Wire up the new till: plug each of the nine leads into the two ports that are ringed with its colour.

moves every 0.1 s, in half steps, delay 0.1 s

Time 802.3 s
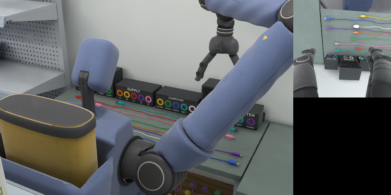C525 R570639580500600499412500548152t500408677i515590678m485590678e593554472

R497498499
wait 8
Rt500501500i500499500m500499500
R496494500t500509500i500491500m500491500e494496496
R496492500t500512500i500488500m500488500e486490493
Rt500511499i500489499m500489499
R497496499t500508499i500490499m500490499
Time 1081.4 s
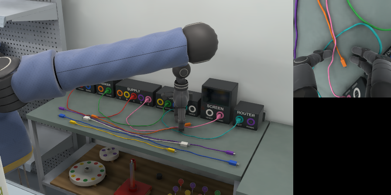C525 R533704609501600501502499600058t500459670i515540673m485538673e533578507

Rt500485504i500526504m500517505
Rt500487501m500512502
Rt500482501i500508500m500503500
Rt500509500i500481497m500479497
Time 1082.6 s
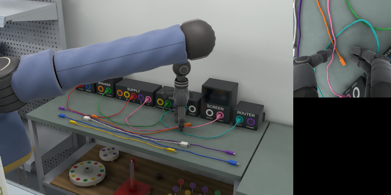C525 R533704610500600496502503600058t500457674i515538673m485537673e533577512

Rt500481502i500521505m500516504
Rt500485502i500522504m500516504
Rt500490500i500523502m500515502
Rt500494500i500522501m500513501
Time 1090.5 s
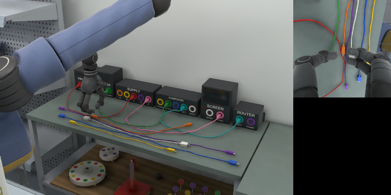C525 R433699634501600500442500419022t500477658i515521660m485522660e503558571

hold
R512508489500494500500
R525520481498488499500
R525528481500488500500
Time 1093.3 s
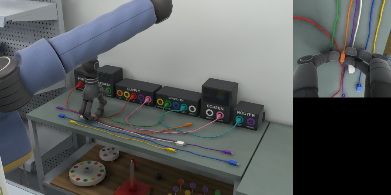C525 R434707632500600500446500416012t500482659i515517660m485517660e504564571

Rt500503500i500495500m500495500
Rt500504500i500495500m500495500
Rt500499500i500495500m500499500
Ri500495500m500500499
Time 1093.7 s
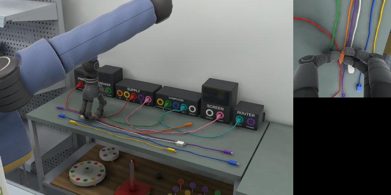C525 R434706632500600500446500416006t500484659i515512660m485514661e504564571

Rt500505497i500496498m500495497
Rt500515492i500491494m500488494
Rt500522485i500485489m500482489
R496500499t500523484i500482488m500480488
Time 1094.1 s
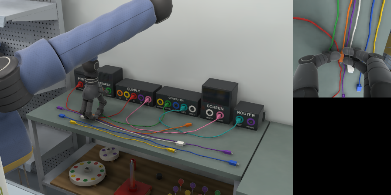C525 R434707632500600500446500416004t500485658i515510660m485512660e504564571

Rt500523484
hold
Ri500481488m500479488
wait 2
R497498500
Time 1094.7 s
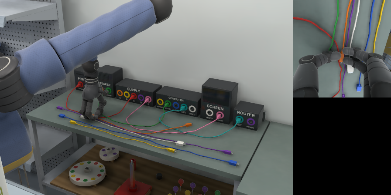C525 R434707632500600500446500416003t500485659i515510660m485512660e504564571

hold
R497492500
R498484499
R498474499
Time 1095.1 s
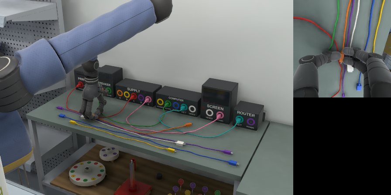C525 R434706632500600500446500416003t500485659i515510661m485513660e504564571

R497468498
R496466499
R497466500
R497474500
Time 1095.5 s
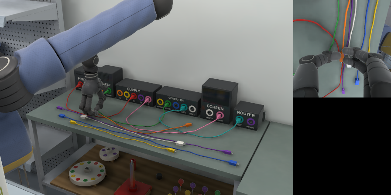C525 R434700632500600501446501416003t500486659i515509661m485513661e504560569

R497486500t500524483i500481487m500478487
hold
hold
hold
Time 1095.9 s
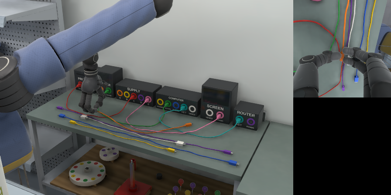C525 R434697632500600500446500416002t500486659i515510661m485513661e504558568

R494486515502514501500e496494502
R490474532502530501500
R489468541503536500500
R489472541504536501500
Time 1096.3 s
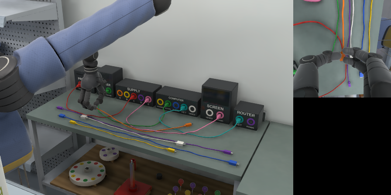C525 R433694636500600501434501425002t500487659i515510661m485513661e503557569

R490476539504538501500
R490482535504538501500
R489486534506538499500
R487490532504536498500e486504520
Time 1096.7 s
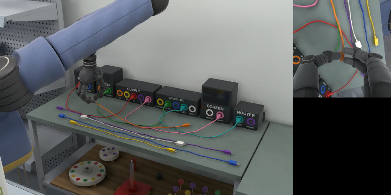C525 R432690645500600504416502445002t500487659i515510661m485513661e501557572

R487494532504536498500e485506521
R487494532504536498500e485508521
R488496531504538498500e488510521
R487496530504538498500e486514524
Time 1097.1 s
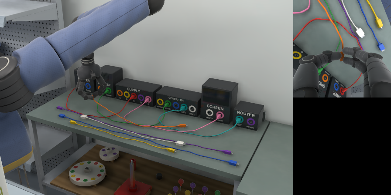C525 R430689651503600506405505470002t500487659i515510661m485513661e498558576

R487498530504536498500e483512525
R488500531504536498500e483512525
R489500534504536498500e478512528
R488500535504538498500
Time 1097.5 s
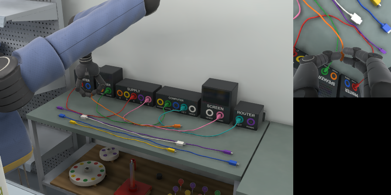C525 R428689658506600508400506497002t500487659i515510662m485513661e494559582

R488502538503538495500
R489506541503536495500
R488512548502536497500e459510542
R488516555502536497500e444492546
